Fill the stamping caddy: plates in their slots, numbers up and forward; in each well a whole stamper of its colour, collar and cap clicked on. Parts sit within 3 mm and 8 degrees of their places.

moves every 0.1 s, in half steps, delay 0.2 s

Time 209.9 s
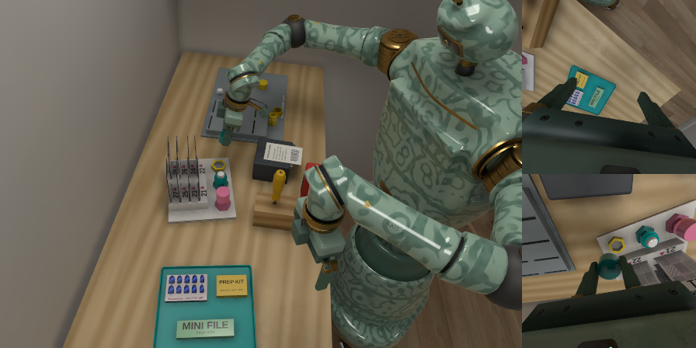C547 R488711472479598496507498400037e534655540 L536673357500600500530500405110e600628326

R500522426500488506500
R501528452
R502528475
R502524490
R500518497
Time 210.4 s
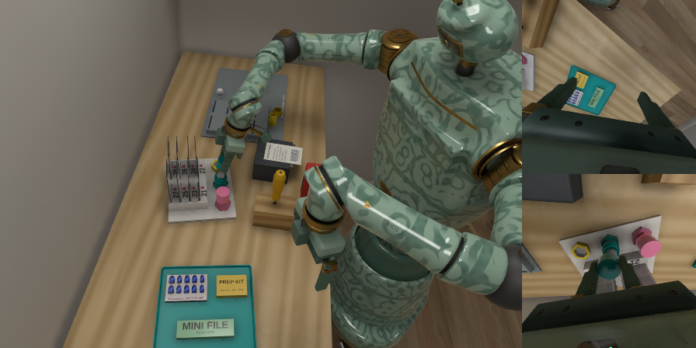C547 R488717457477597495513498401037e530658526 L536673357500600500530500405110e600628326

hold
R501502502
hold
hold
hold
hold
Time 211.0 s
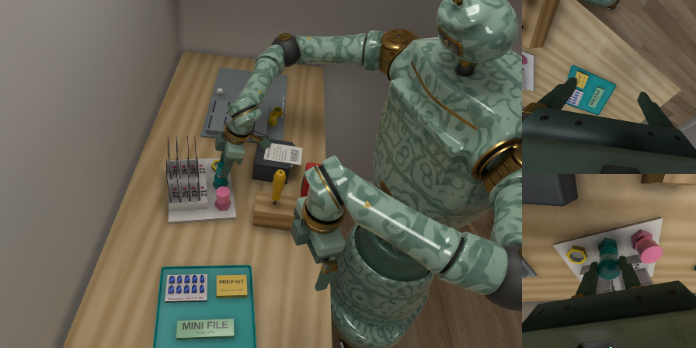C547 R488719457477597495513498401037e530660526 L536673357500600500530500405110e600628326

hold
R502504499500498500500
R502510499
R503512500
R501508502
R500506500
hold
R499502498
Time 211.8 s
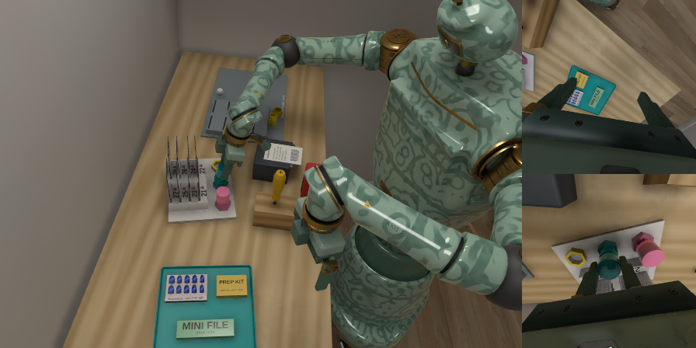C547 R488722456477597495514498401037e530661526 L536673357499600500530500405110e600628326

R497502500
R496502501
R496500498502500499500
R497502500501500492500
R498502501503500485500
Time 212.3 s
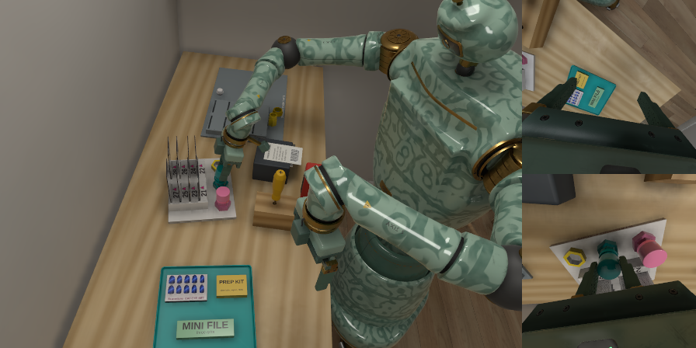C547 R487723456478597495514498401037e530661524 L536673357499600500530500405110e600628326

R498504501503500482500
R500504500504500480500
R500502500503500482500
R500502500503500485500
R501502502502500487500
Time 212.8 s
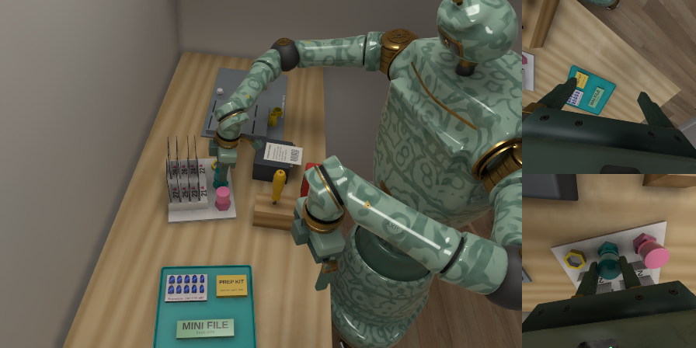C547 R487724456493600497514498401037e528660519 L536673357499600500530500405110e600628326

R503502500
R503500500500500497500
R501500502
hold
hold
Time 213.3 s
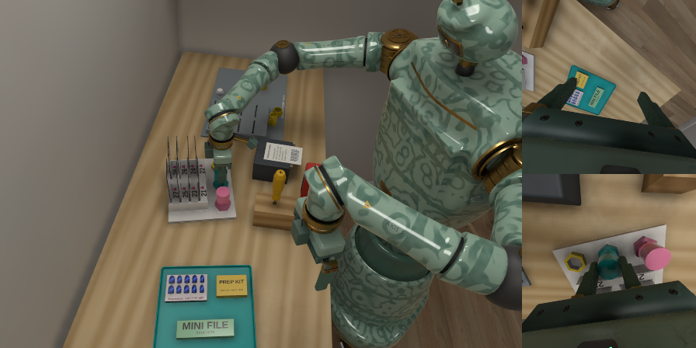C547 R487725456501600498514498401037e528660516 L536673357499600500530500405110e600628326

R501508502
R501516502
R501518502
R501522502
hold
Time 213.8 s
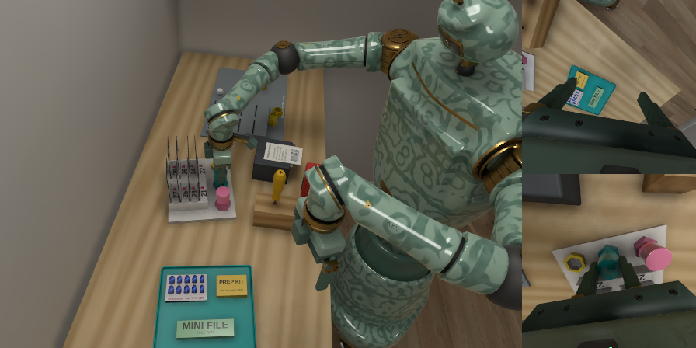C547 R487725456501600498514498401037e528661516 L536673357499600500530500405110e600628326

R501520502
R501512502
R501504502
R501494502
R501488502
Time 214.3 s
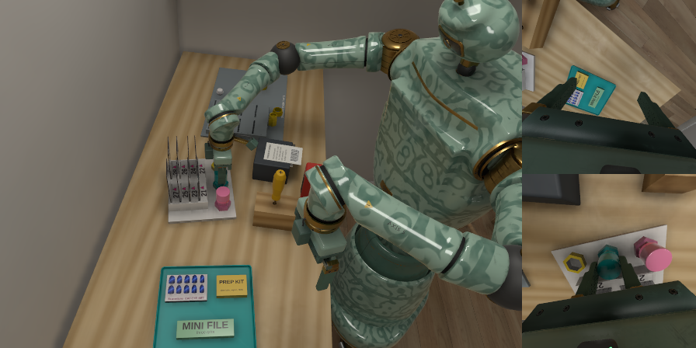C547 R487726456501600498514498401037e528660516 L536673357499600500530500405110e600628326

R501488502
hold
hold
R500498500
hold
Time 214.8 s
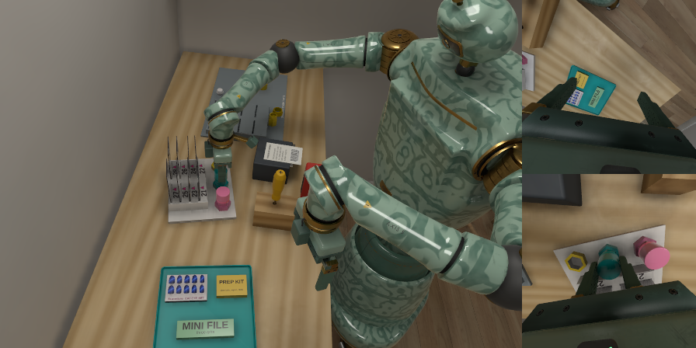C547 R487724456501600498514498401037e528660516 L536673357499600500530500405110e600628326

hold
hold
R501504502
R501506502500500500512
R501504502
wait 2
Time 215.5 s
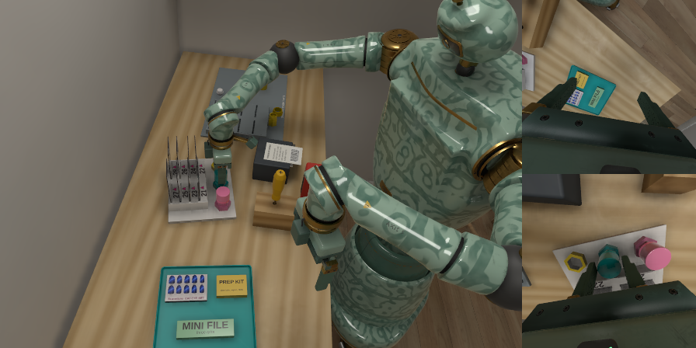C547 R487725456501600498514498401049e528660516 L536673357499600500530500405110e600628326

R502500499
hold
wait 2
R501478502
R503456503
R506450510
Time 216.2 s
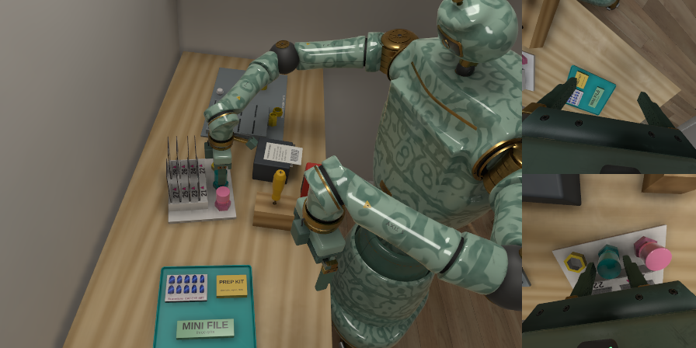C547 R487725456501600498514498401049e528659516 L536673357500600500530500405110e600628326

R511456522500502500500
R521462543501508504500
R531470563502512506500
R539480582502518509500
R547490594501524510497e540504602
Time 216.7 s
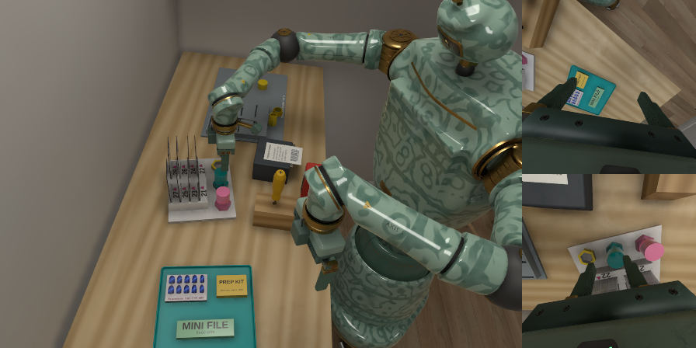C547 R491712465498600499509499400049e529653529 L536673357500600500530500405110e600628326

R549498600502528511500
R549502600503530513500
R548504599503530513500
R549506600503532513494
R549510600505532515500
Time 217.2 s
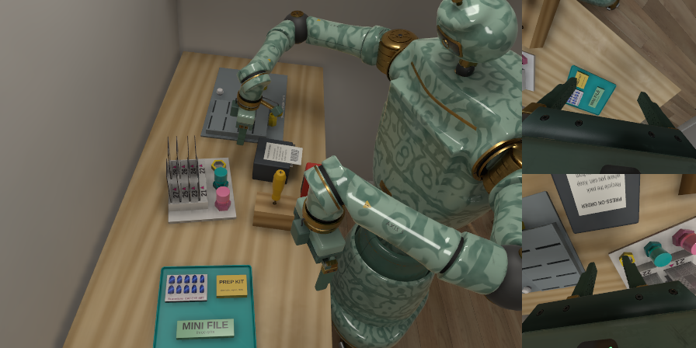C547 R502711489487599503486501401046e544653556 L536673357500600500530500405110e600628326

R548512599505530515500
R549518597503528513500
R550524595502526511500
R546528584502520509500
R540528571502516506500
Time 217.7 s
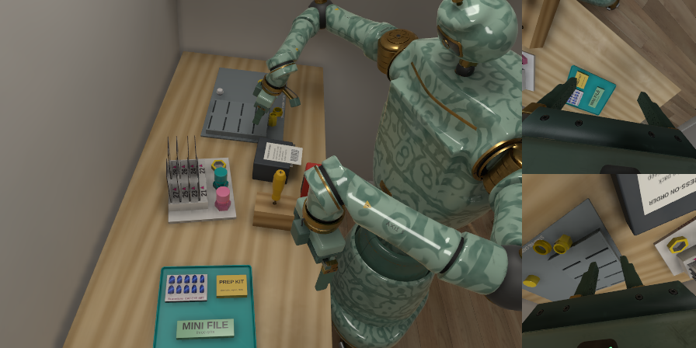C547 R517716519474596512457500410040e566649575 L536673357500600500530500405110e600628326

R532522552501510504500
R523516536501504502500
R515510524
R510506518
R505502509
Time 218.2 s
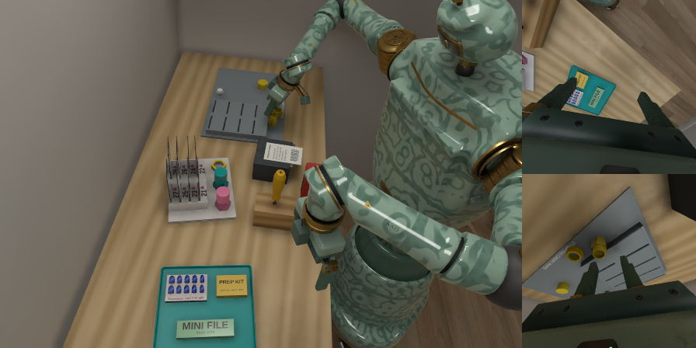C547 R524722533472595516450499414040e579645581 L536673357499600500530500405110e600628326

hold
hold
hold
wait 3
R503518500498502501500
R506538500500504503500
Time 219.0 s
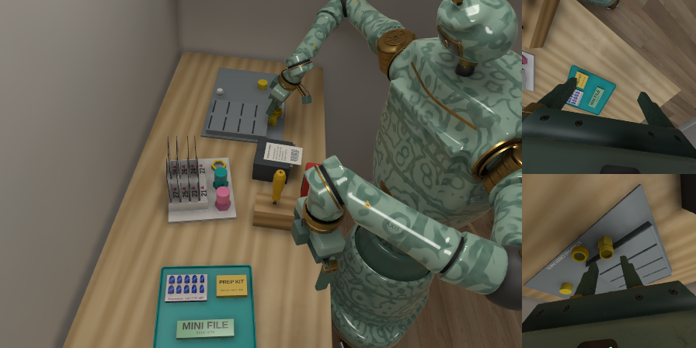C547 R525722534472595516450499414040e580645581 L536673357499600500530500405110e600628326

R506542500
R503536500
R502520499
R502506499
hold
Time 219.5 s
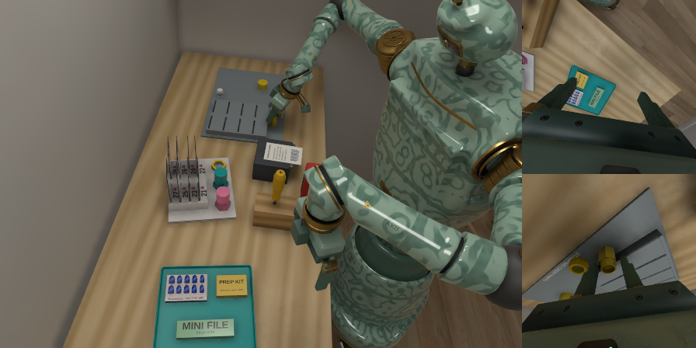C547 R525731534471594516448499415040e577647580 L536673357500600500530500405110e600628326

R501500502500500500460
hold
hold
hold
hold
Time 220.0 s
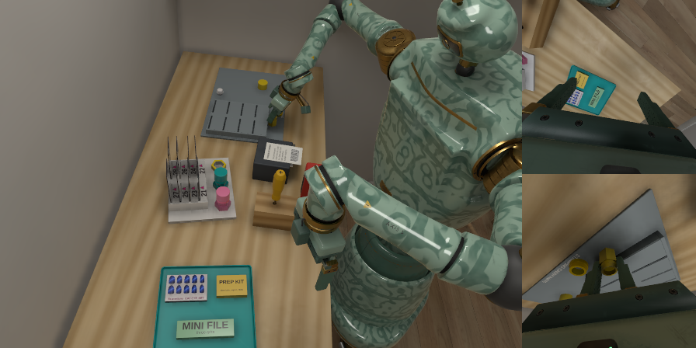C547 R525732534471594516448499415027e577647580 L536673357499600500530500405110e600628326

hold
R499482498
R495462497
R482452489500498500500
R466448476500492500500
R454448458500486500500
R445448442501482502500
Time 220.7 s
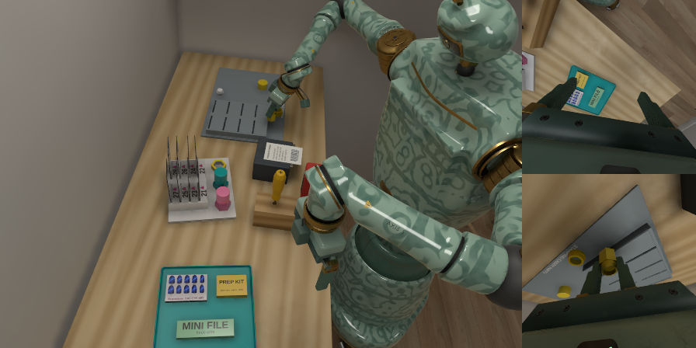C547 R522722531471595515450499413027e576646580 L536673357499600500530500405110e600628326

R443452430501478502500
R443460425498474501500
R443468422498470501500e434508457
R442474418500470503500
R444482416500470503500
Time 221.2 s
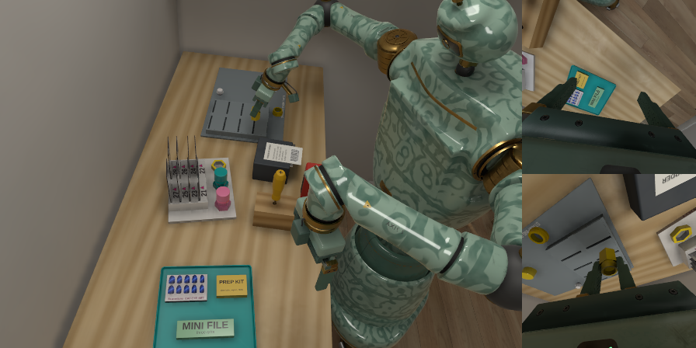C547 R506710512469595508471498404027e560650571 L536673357499600500530500405110e600628326

R445492415500470500500
R445500415498470501500
R447510417500472503500
R452526423500474503500
R458540430498478501500
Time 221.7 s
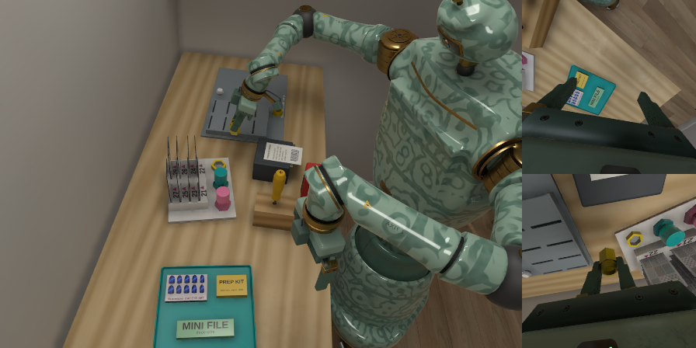C547 R491709488467594499499498400027e542653554 L536673357499600500530500405110e600628326

R470550447498484501500
R483554465498488501500
R492546481
R496534493
R499526498
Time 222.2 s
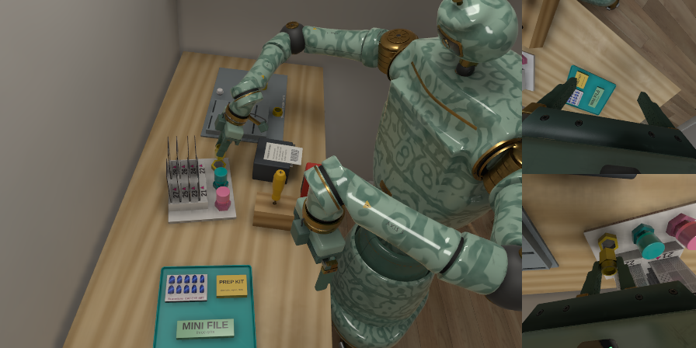C547 R483722475467594494513498401027e536660542 L536673357499600500530500405110e600628326

R502518499
R503508500
hold
hold
hold
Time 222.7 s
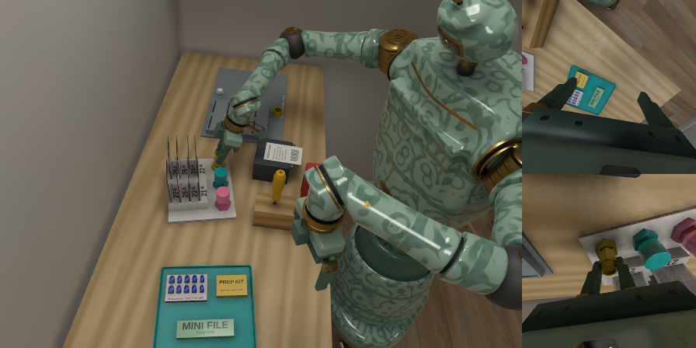C547 R483725475467594493513498401027e536662541 L536673357500600500530500405110e600628326

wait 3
R498504501501498502500
R496508501
R498510501
R501510502
R500514500
R500518500
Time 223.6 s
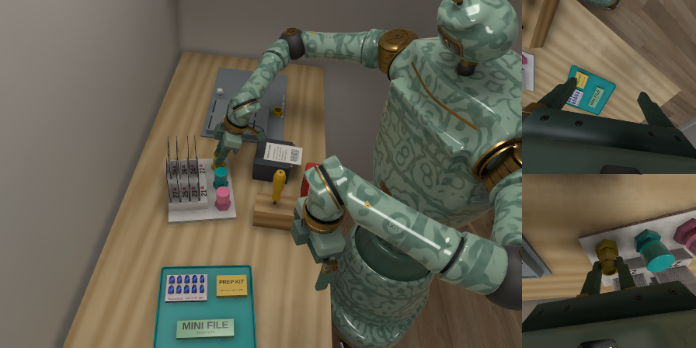C547 R483727475467594494514498401027e536663541 L536673357499600500530500405110e600628326

R500514500
R500510500
R500506500
hold
hold
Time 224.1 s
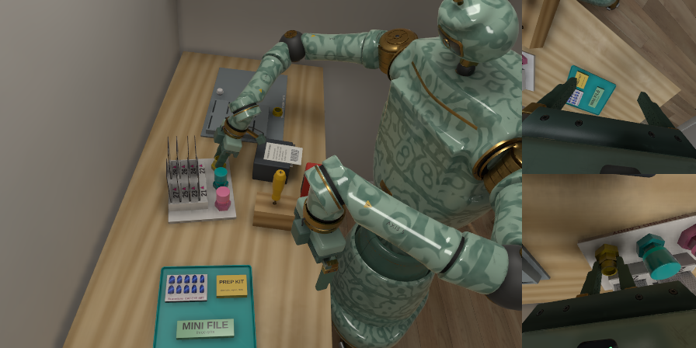C547 R483730475467594494514498401027e537665540 L536673357499600500530500405110e600628326

R500502500
R500500500500500500512
hold
hold
hold
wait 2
